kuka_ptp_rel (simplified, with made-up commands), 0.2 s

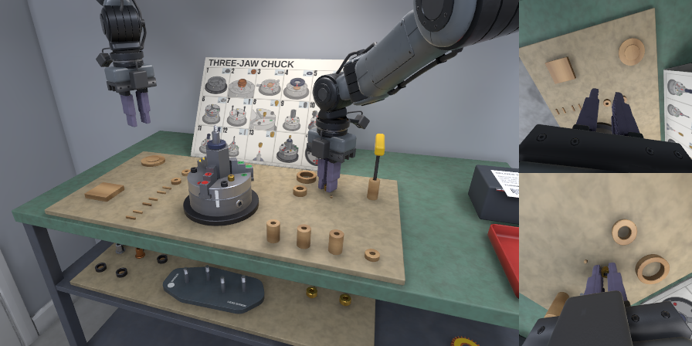R joints 9 9 -31 66 -31 -66 -93, 385 -117 29, -1 0 -100, 47 88 0, 12. L joints 66 58 -115 104 -47 -22 16, 331 330 160, 0 0 -100, 92 -40 0, 24. Torso joints 786. Base. Camera -302 -206 382, 85 31 -43, 34 -94 -2

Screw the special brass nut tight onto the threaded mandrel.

R: PTP_REL {A1 -2.66, A2 -2.43, A3 3.86, A4 1.28, A5 7.55, A6 -2.12, A7 -10.23}
R: GRIP(0.0)
L: PTP_REL {A1 0.05, A2 0.04, A3 0.01, A4 0.08, A5 -0.06, A6 -0.01, A7 0.03}
